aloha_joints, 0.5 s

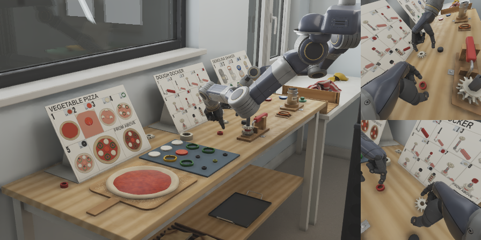R joints 41 54 -83 64 77 -44 -4, 588 -129 58, -14 32 -94, 92 39 -1, 44, tips 15 6 125, 15 87 125, 6 44 74, -10 40 66, -22 39 60. L joints 30 50 -76 63 82 -55 -24, 533 37 55, -26 -22 -94, -66 75 0, 24, tips 15 -20 124, 15 -75 125, 6 -43 74, -10 -40 66, -22 -39 60. Torso joints 709. Base. Camera -451 1774 713, 55 -78 -31, -82 -57 0
[0.532, 0.874, -1.330, 1.095, 1.430, -0.952, -0.428, 0.25, 0.015, -0.020, 0.124, 0.015, -0.075, 0.125, 0.006, -0.043, 0.074, -0.010, -0.040, 0.066, -0.022, -0.039, 0.060, 0.721, 0.937, -1.444, 1.114, 1.344, -0.767, -0.071, 0.46, 0.015, 0.006, 0.125, 0.015, 0.087, 0.125, 0.006, 0.044, 0.074, -0.010, 0.040, 0.066, -0.022, 0.039, 0.060, 0.709, 0.000, 0.000, 0.000]

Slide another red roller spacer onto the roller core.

[0.532, 0.874, -1.330, 1.096, 1.430, -0.952, -0.427, 0.26, 0.015, -0.019, 0.124, 0.015, -0.075, 0.125, 0.006, -0.043, 0.074, -0.010, -0.040, 0.066, -0.021, -0.039, 0.060, 0.705, 0.939, -1.430, 1.073, 1.355, -0.751, -0.087, 0.46, 0.015, 0.007, 0.125, 0.015, 0.087, 0.125, 0.006, 0.043, 0.073, -0.010, 0.040, 0.066, -0.021, 0.039, 0.060, 0.709, 0.000, 0.000, 0.000]
